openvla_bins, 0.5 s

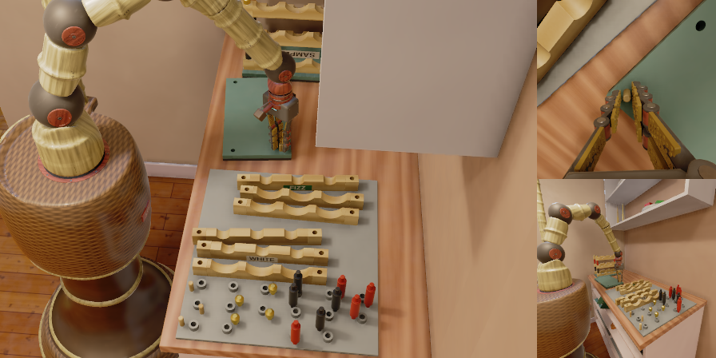R 37 -102 1984, 3 67 74, -75 -48 46, 18. Base. Camera 1484, -1 -65 -76

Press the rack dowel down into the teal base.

125 116 116 131 125 130 37 128 128 128
